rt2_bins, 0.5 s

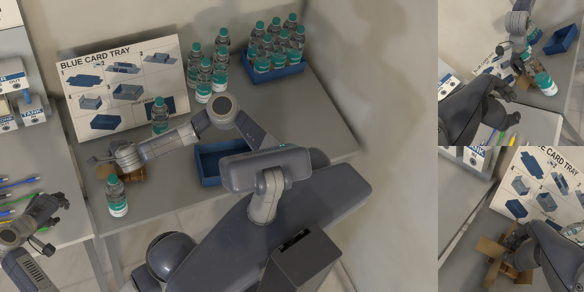R 566 114 102, 5 11 -99, 93 -37 1, 1, tips 18 38 124, 27 53 125, 7 54 125, -10 43 56, -22 41 51. L 461 351 193, 18 -33 -93, -46 80 -38, 26, tips 15 -26 124, 23 -67 125, 6 -67 125, -10 -40 66, -22 -39 59. Base. Camera -308 469 1635, 40 -37 -84, -59 -80 7

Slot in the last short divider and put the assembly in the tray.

0 128 128 128 128 128 128 210 126 123 128 126 135 128 128 134 128 128 126 134 128 126 133 128 128 128 128 128 128 185 128 128 128 128 128 128 128 128 128 128 128 128 128 128 128 128 128 128
